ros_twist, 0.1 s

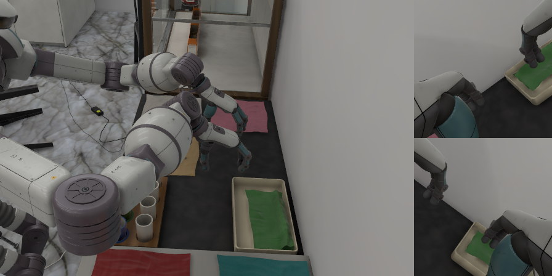R 781 -186 137, 8 -1 -100, 98 -16 8, 88, tips 21 4 154, 30 112 155, 6 112 155. L 828 -8 137, 8 -3 -100, -94 32 -8, 88, tips 21 -4 154, 30 -112 155, 6 -112 155. Base. Camera 483 -1104 927, 21 79 -58, 97 -22 5

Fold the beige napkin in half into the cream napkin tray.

right_twist: {linear: {x: -0.100, y: 0.175, z: -0.011}, angular: {x: 0.00, y: 0.00, z: 0.00}}
right_gripper: {position: 0.088}
right_thumb: {thumb_x: 0.000, thumb_y: 0.000, thumb_z: 0.000}
right_index: {index_x: 0.000, index_y: 0.000, index_z: 0.000}
right_middle: {middle_x: 0.000, middle_y: 0.000, middle_z: 0.000}
left_twist: {linear: {x: -0.097, y: 0.171, z: -0.007}, angular: {x: 0.00, y: 0.09, z: 0.00}}
left_gripper: {position: 0.088}
left_thumb: {thumb_x: 0.000, thumb_y: 0.000, thumb_z: 0.000}
left_index: {index_x: 0.000, index_y: 0.000, index_z: 0.000}
left_middle: {middle_x: 0.000, middle_y: 0.000, middle_z: 0.000}
cmd_vel: {linear: {x: 0.000, y: 0.000}, angular: {z: 0.00}}
